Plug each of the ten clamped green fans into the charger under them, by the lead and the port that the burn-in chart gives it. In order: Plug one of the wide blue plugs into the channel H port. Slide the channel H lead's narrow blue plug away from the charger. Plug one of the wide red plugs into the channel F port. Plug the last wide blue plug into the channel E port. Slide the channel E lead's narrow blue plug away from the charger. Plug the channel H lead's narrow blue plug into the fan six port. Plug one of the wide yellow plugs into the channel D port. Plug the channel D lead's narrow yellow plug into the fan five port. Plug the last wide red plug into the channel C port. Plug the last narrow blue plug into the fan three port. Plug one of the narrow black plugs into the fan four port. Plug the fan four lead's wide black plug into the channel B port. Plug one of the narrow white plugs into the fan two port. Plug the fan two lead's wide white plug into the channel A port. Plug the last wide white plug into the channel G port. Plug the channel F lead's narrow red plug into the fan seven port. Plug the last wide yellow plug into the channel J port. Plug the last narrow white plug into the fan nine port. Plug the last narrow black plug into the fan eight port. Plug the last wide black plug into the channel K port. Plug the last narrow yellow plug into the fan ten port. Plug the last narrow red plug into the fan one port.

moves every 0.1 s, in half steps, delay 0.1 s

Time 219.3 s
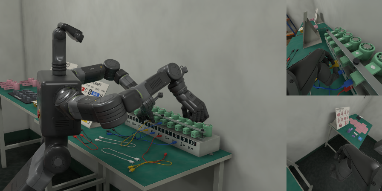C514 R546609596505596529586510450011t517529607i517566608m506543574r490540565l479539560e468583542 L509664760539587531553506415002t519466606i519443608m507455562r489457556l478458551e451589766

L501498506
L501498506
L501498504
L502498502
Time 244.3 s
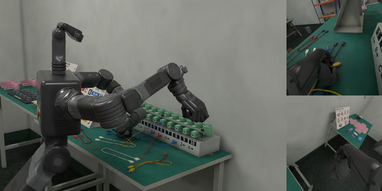C514 R546609596505596529586510450011t517529607i517566608m506543574r490540565l479539560e468582542 L471691770509591540597501477005t517466606i518435607m506457574r490460566l479461560e439606777

hold
hold
Lt500499500
Lt500499500
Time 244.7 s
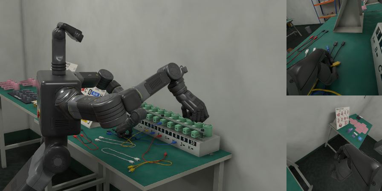C514 R546609596505596529586510450011t517529607i517566608m506543574r490540565l479539560e468582542 L471691770509591540597501477004t518464606i518435607m506457574r490460566l479461560e439606777

hold
Lt500503500
Lt500501499i500502500m500500499r500500499l500499499
Lt500498498i500504499m500500497r500500497l500500497
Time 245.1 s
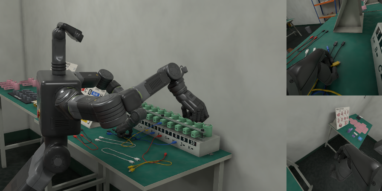C514 R546609596505596529586510450011t517529607i517566608m506543574r490540565l479539560e468582542 L471691770509591540597501477004t518465606i518435606m506457574r490460566l479461560e439606777

Lt501495497i501506498l501500497
Lm500500497r500500497l501500497
Lt500502502i499497502m500500503r500500502l500500502
Lt499503502i499500502m500500503
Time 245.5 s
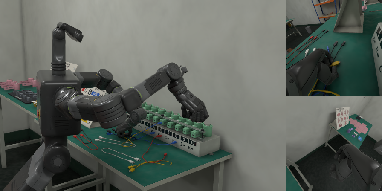C514 R546609596505596529586510450011t517529607i517566608m506543574r490540565l479539560e468582542 L471691770509591540597501477000t518462604i518437605m506457571r490460563l479461557e439606777

Lt500500501i500502500m500499500r500499500l500499500
Lt500496498i500505499m500500497r500500497l501500497
Li501506499r500500497l501500497
Lm500500497r500500497l501500498
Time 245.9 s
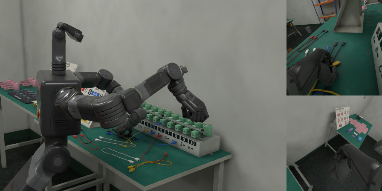C514 R546609596505596529586510450011t517529607i517566608m506543574r490540565l479539560e468582542 L471691770509591540597501477001t518462605i518436606m506456571r490460563l479461557e439606777

Lm500500497r500500497l500500498
Lm500500497l500500498
Lm500500497r500500497l500500498
Lt500497499i500505499m500500497l500499498
Lm500500497r500499498l500499498
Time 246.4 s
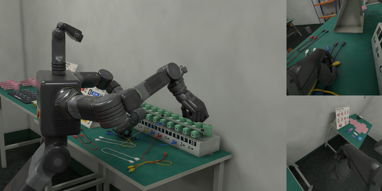C514 R546609596505596529586510450011t517529606i517566608m506543574r490540565l479539560e468582542 L471691770509591540597501477000t518462604i519437606m506457567r490460559l479461554e439606777

Lm500500497
Lm500499498r500499498l500499499
L502500498r499499499l500499499
L502494498m500499499
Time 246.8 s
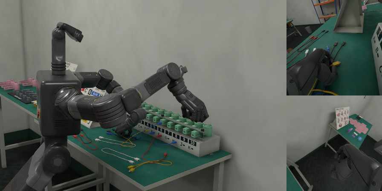C514 R546609596506596529586510450011t517529606i517566608m506543574r490540565l479539560e468582542 L471691770509591540597501477000t517461604i518437606m506456563r490459557l479459552e439606777

L502486500r499499499l500499499
L500476500i501505499r500498499
L498464502t501496498
L498456502i501505498
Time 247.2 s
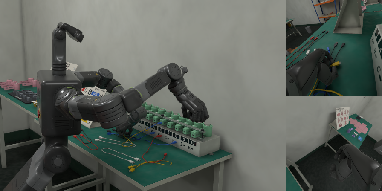C514 R546609596505596529586510450011t517529607i517566608m506543574r490540565l479539560e468583542 L471688770509591539597500477000t517462605i518438607m506455563r490457556l478458551e439605778

L498456502
L498466500
L498480500
hold
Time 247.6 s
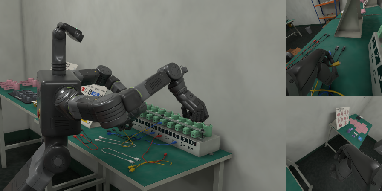C514 R546609596505596529586510450011t517529607i517566608m506543574r490540565l479539560e468582542 L471681770509591539597500477000t518462605i518439607m506455563r490457556l478458551e437600779

hold
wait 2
L502478500500502500500
L504454499500504500500e500468502
L516424493502510498500e502450498
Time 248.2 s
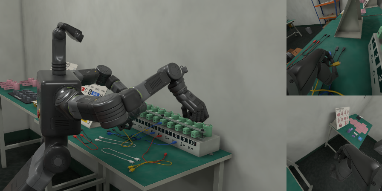C514 R546609596505596529586510450011t517529607i517566608m506543574r490540565l479539560e468582542 L471680770509591540597500477000t518462605i518439607m506455563r490457556l478458551e437600779

L525410487506518499500e513430486
L547412477510532500500e531428467
L561430469512542500500e539444459
L573456461515550499500
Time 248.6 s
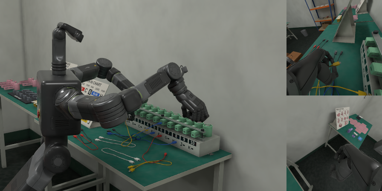C514 R546609597505596528586510450011t517529607i517566608m506543574r490540565l479539560e468582542 L477664768515590541594501465000t518462605i518439607m506455563r490457556l478458551e439588777

L577476460515552497500
L579494462515554495500
L576502466514552493500
L571518473510546492500
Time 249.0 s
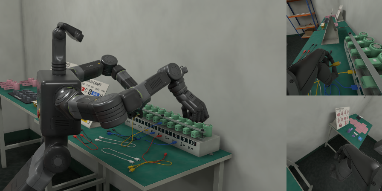C514 R546609596505596529586510450011t517529607i517566608m506543574r490540565l479539560e468582542 L492658760530586542577505436000t518462605i518439607m506455563r490457556l478458551e448583768

L559530481507536493500
L543534498505522495500
L531526510
L519516516e502524502
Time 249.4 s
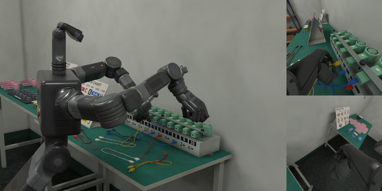C514 R546609596505596529586510450011t517529607i517566608m506543574r490540565l479539560e468582542 L505663756543582538559506419000t518462605i518439607m506455563r490457556l478458551e453586762

L510510512e499516504
L503504507
hold
hold
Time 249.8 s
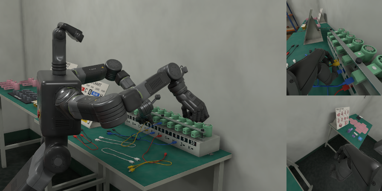C514 R546609597505596529586510450011t517529607i517566608m506543574r490540565l479539560e468582542 L509665758544581538558506419000t518462605i518439607m506455563r490457556l478458551e454589762

L498500502
hold
hold
hold
L497498504500500502500
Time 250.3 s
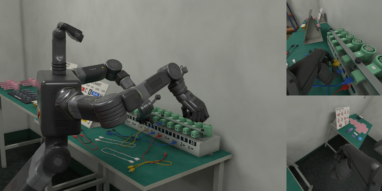C514 R546609596505596529586510450011t517529607i517566608m506543574r490540565l479539560e468582542 L509666758544581538558506419000t518462605i518439607m506455563r490457556l478458551e454589762

L499498506
L502498509500500502500
L502498509
L502500509
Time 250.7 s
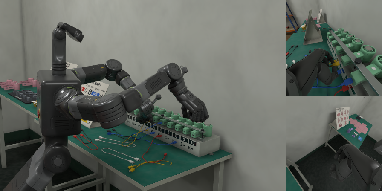C514 R546609596505596529586510450011t517529607i517566608m506543574r490540565l479539560e468582542 L509666759543582538558507419000t518462605i518439607m506455563r490457556l478458551e453589762

L501500506
L503498505
L501498504
hold
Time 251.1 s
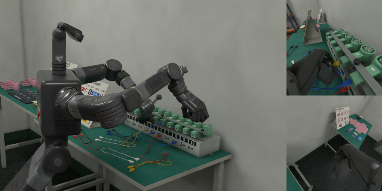C514 R546609596505596529586510450011t517529607i517566608m506543574r490540565l479539560e468582542 L510666760543582538558507419000t518462605i518439607m506455563r490457556l478458551e453589762

hold
L500498502t501491495i501509496m500500501r500500501l500500501
Lt502487493i502512494
L502498502
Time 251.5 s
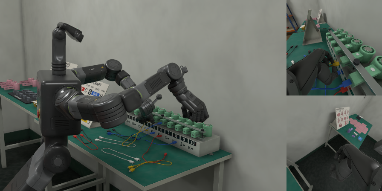C514 R546609596505596529586510450011t517529607i517566608m506543574r490540565l479539560e468582542 L510666760543582538558507419000t517462605i518439607m506455563r490457556l478458551e453589762

L501498504i502513494r500500499l501500500
L503498505m500500499
L505498507500498500500
L507498507500496500500i503513493
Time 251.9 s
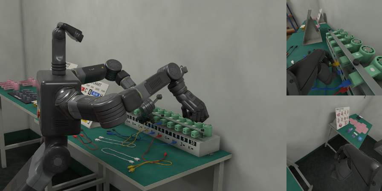C514 R546609596505596529586510450011t517529607i517566608m506543574r490540565l479539560e468582542 L510666760543582538558507419000t517462605i518439607m506455563r490457556l478458551e453589762

L507498507500496500500
hold
hold
hold
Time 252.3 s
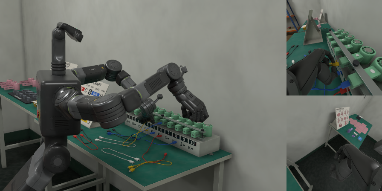C514 R546609596506596529586510450011t517529607i517566608m506543574r490540565l479539560e468582542 L510666761542582539560507420000t516461604i520439607m506455562r490457556l478458551e454590761

hold
L506498501500500500500t504485492i501516491
Lt505482489i502519488
Lt505481488i502520487
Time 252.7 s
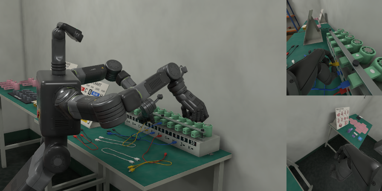C514 R546609596506596529586510450011t517529607i517566608m506543574r490540565l479539560e468582542 L511666761542582539560507420000t516461605i520438608m506455562r490457556l478458551e454590761

L506498501500500500500
L507498504500498500500
L509498506500496500500
L511498508500494500500
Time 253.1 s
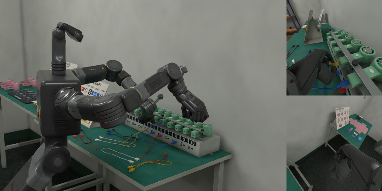C514 R546609596506596529586510450011t517529607i517566608m506543574r490540565l479539560e468582542 L511666761541582540561507421000t515461604i518438608m506455562r490457556l478458551e454590761

L513498509500494500500
L514496511500494500500
L516496511500494500500
L517496509500488500500
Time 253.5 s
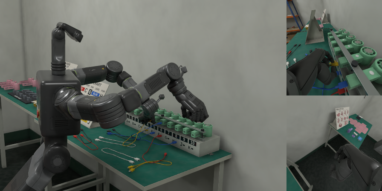C514 R546609596506596529586510450011t517529607i517566608m506543574r490540565l479539560e468582542 L512666761539582541565508424000t514460604i518438607m506455562r490457556l478458551e455591759

L515496509500486498500
L510496510500502498500
L508496512500520500500
L508496512500520500500
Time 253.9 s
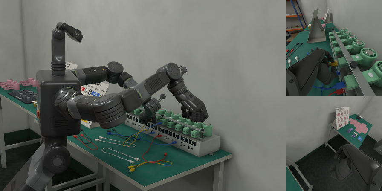C514 R546609596506596529586510450011t517529607i517566608m506543574r490540565l479539560e468582542 L512666761538582542566507426000t514460604i518438607m506455562r490457556l478458551e456592758

hold
hold
hold
L512496511500494500500
L515494509500486500500
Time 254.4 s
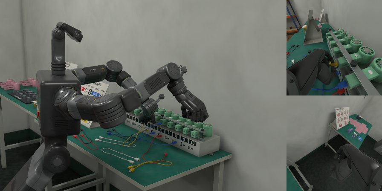C514 R546609596506596529586510450011t517529607i517566608m506543574r490540565l479539560e468582542 L512666762541582540561507421000t514460604i518438607m506455562r490457556l478458551e455590760

L517494509500482498500
L515496507500482498500
L510498510500500500500
L506498511500518500500
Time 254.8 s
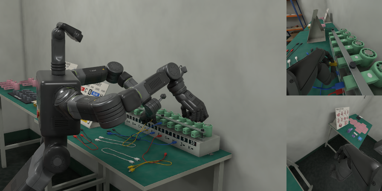C514 R546609596506596529586510450011t517529607i517566608m506543574r490540565l479539560e468582542 L513666762537582543569507428000t514460604i518438607m506455562r490457556l478458551e456592758

L506496511500520500500
hold
L508496510
hold
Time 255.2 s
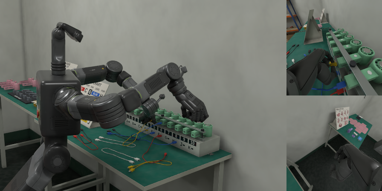C514 R546609596506596529586510450011t517529606i517566608m506543574r490540565l479539560e468582542 L513666762540582540562507422000t514460604i518438607m506455562r490457556l478458551e455591760

hold
L501496504t506484490i504518489m500500501r500500501
L496498501t505494497i502510495m500501505r500502503l501501503
L494498499t503506501i500500499m500502508r500501505l501503505
L494498499498500502500t502511503i499496500m500500506r500502505l500502504
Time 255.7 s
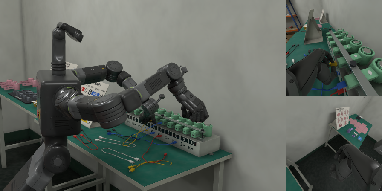C514 R546609596505596529586510450011t517529607i517566608m506543574r490540565l479539560e468582542 L512666762541582540562507422000t515461605i518439607m506456564r490458557l479458552e455590760

L491494496488502510500t501512504i499495501m500500506
L485494493476504518500t500508501i499495501m500500502r500500502l500500502
L479492492469504522500t500502499i500498500m500500504r500500502
L479496492469504520500l500500502
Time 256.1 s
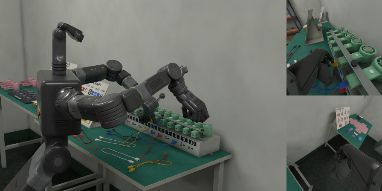C514 R547609596505596529586510450011t517529607i517566608m506543574r490540565l479539560e468582542 L511666761536587533561505421012t517473608i517435608m506457572r490459562l478460556e453589762

L485496495481502515500i500501500r500500502l500500502
Lr500500502
hold
L498498500r500501501l501500501
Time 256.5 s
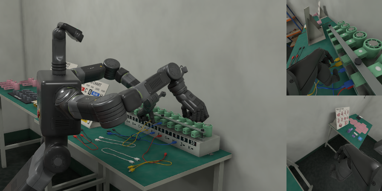C514 R546609597505596529586510450011t517529607i517566608m506543574r490540565l479539560e468582542 L508666759527594520560500420012t517472606i517434608m506456574r490459564l478461559e451588765

Lr500501501
hold
L498498502498500500500
hold
hold
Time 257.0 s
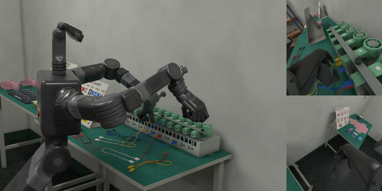C514 R546609596505596529586510450011t517529607i517566608m506543574r490540565l479539560e468582542 L508666759527594520560500420012t517472606i517434608m506456574r490460566l479461559e451588765

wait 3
L499500504502498500500
L499502504
L499502504
hold
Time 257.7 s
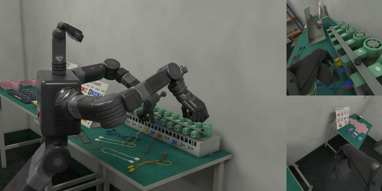C514 R546609596505596529586510450011t517529607i517566608m506543574r490540565l479539560e468582542 L508666759527594521560500420012t517472606i517434608m506456574r490460566l479461559e451588765

L498500502
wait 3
Lt500498500i500503500
Lt500495500i500505500
hold
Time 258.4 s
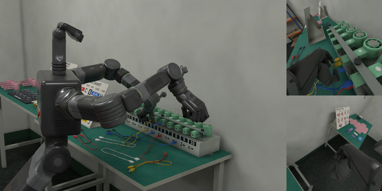C514 R546609596505596529586510450011t517529607i517566608m506543574r490540565l479539560e468582542 L508666759527594521560500420010t517471606i518436608m506456574r490460566l479461559e451589765

Li501505500
Lt500498500i501505500
Li501505500
Lt500498500i500505500
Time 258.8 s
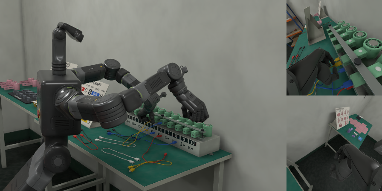C514 R546609596505596529586510450011t517529607i517566608m506543574r490540565l479539560e468582542 L508666759527594521560500420002t517466606i519442608m506456574r490460566l479461559e451589765

Lt500497500i500505500
Lt500497500i500499500
Lt500499499i500502498
Lt501496497i501506496m500500497r500499498l500500498
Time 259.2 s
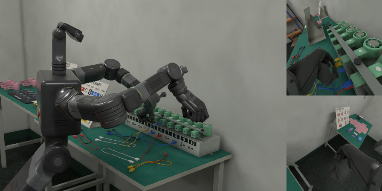C514 R546609596505596529586510450011t517529607i517566608m506543574r490540565l479539560e468582542 L508666759527594521560500420000t517465607i519444609m507456574r490460566l479461559e451589765

Lt501493495i502510494r500500497
Lm500500497l500500497
Lt501491496i502509496m500500497r500500497
Lm500500497r500500497l501500498
